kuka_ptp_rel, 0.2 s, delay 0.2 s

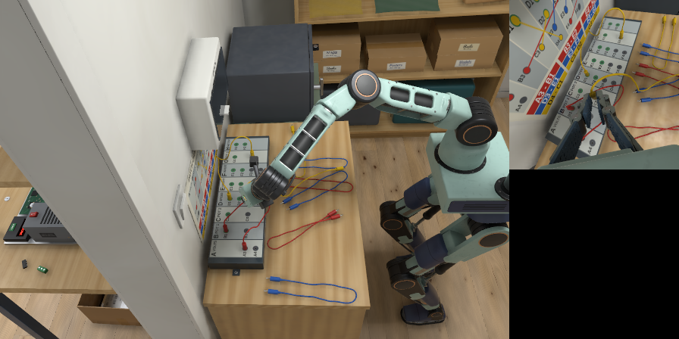R joints 3 64 59 68 94 -86 -66, 684 139 935, 33 -46 -82, -82 -57 0, 12. Torso joints 327. Base. Camera 506 942 2005, 12 -65 -75, -99 -7 -10

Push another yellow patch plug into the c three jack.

PTP_REL {A1 -0.24, A2 0.26, A3 -0.44, A4 0.26, A5 -0.45, A6 0.20, A7 0.59}
GRIP(0.0)
